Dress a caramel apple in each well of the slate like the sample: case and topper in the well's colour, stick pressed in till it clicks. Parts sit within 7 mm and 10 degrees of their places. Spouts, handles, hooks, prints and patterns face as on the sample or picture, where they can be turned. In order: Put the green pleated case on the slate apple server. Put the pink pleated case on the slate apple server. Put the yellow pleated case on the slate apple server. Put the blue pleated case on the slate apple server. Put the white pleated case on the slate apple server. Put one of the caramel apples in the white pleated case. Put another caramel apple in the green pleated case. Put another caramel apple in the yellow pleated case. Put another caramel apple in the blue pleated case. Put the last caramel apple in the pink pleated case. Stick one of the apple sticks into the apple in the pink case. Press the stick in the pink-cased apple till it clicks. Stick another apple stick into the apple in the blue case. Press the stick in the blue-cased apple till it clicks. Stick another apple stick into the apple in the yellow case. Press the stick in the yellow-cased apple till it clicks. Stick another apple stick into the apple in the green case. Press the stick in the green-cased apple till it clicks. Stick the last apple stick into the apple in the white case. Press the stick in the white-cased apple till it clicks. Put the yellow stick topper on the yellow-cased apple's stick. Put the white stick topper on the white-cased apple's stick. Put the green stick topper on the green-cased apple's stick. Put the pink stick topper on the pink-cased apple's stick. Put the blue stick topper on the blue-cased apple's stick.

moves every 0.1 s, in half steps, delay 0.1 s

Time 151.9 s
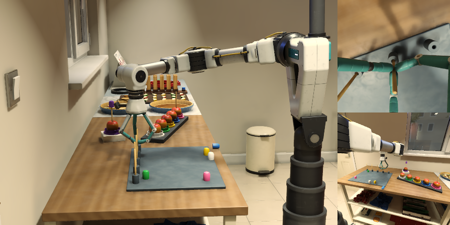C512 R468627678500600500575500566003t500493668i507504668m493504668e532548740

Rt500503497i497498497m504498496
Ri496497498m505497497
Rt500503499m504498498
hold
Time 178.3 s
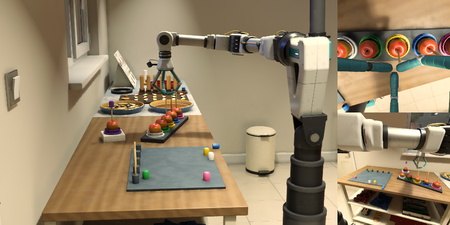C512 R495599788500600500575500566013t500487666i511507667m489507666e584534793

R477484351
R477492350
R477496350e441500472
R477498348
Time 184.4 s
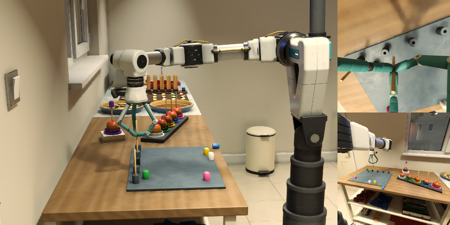C512 R471607646500600500575501566002t500492667i506504667m494504667e525538720

R524462638
R526468640
R526472640
R526478642
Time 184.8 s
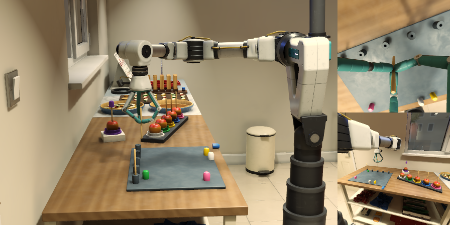C512 R474602667500600499575501566002t500492667i506504667m494504667e530536740

R526484642
R526490642
R526494642
R524496642
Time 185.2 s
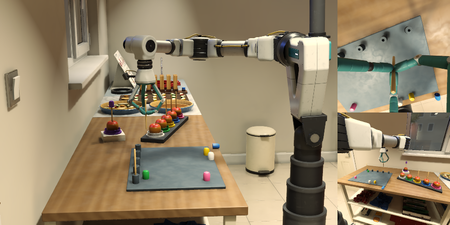C512 R478599690500600499575501566002t500492667i506504667m494504667e540536757

R524496644
R524498644
R526498644
R526498642
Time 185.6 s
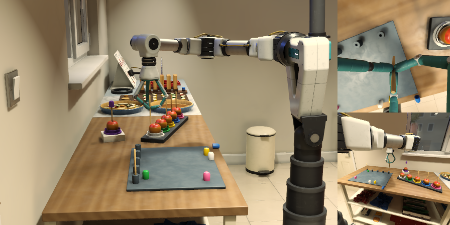C512 R481599713500600499575500566002t500492667i506504667m494504667e551536771

R526496642
R524496642
R524498644502500500500t500503498m502498498
R526502644e573492551
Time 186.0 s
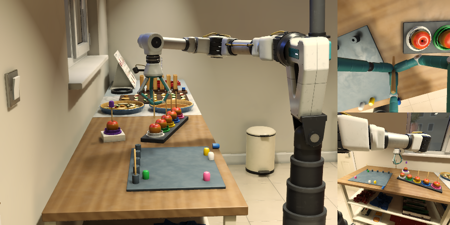C512 R484599735500600499575500566002t500492667i506504667m494504667e563536781

R526508642
R526514640
R523520634
R522526624
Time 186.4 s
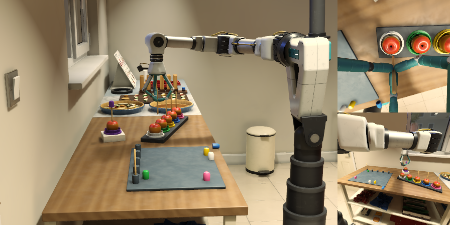C512 R488601758500600500575500566002t500493667i506504667m493504667e573535788

R517530595
R512532561
R507524531
hold
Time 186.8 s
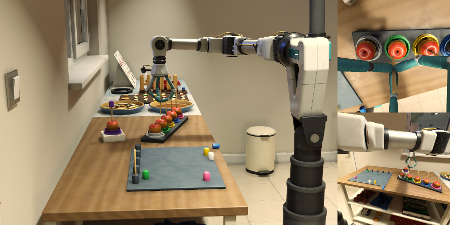C512 R490606773500600500575500566002t500493667i506504667m493504667e578536790

hold
hold
hold
hold
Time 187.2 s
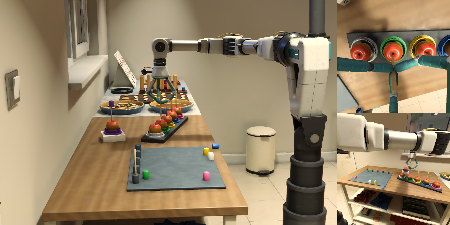C512 R490607774500600500575500566002t500493667i506504667m493504667e578536790

R502510496502500500500
R500522496504500500500
R499532494
R500532496
R502532496
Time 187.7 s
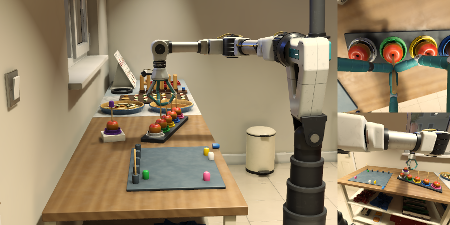C512 R490611774501600502575499566002t500493667i506504667m493504667e577537790

R502532498
R502534498
R502532498t500501499i498499498m502499499
R502522498t500501500i499500500m501500500
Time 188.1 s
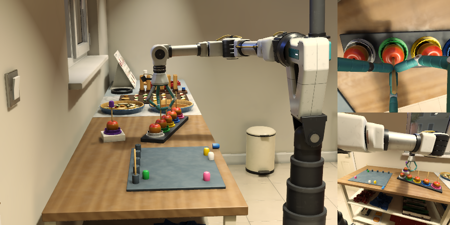C512 R490617774500600502575499566002t500493667i506504667m493504667e577539790

Rt500499500i501500500m499500500
Rt500499500i501501500m499501500
Rt500498500i502501500m498501500
Rt500497500i502501500m498501500
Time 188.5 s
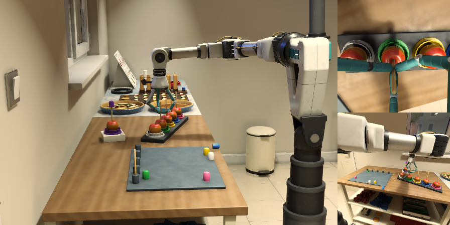C512 R490619774500600502575499566007t500490667i508505667m491505667e577540790

Rt500496500i504502500m497502500
hold
Rm498501500
hold
R502494498
